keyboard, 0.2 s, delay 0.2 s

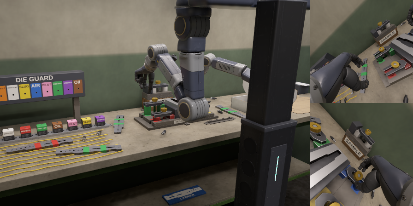R 203 397 1612, 0 100 0, -67 0 74, 39, tips 15 19 124, 24 74 126, 6 74 125, -10 40 66, -21 39 59. L -40 303 1341, -7 99 13, 46 15 -88, 50, tips 15 -14 124, 23 -79 125, 7 -80 125, -10 -40 66, -21 -39 60. Base. Camera 518, 0 27 96, 100 -1 0

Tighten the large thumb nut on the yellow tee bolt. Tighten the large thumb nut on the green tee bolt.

R> f1 x2
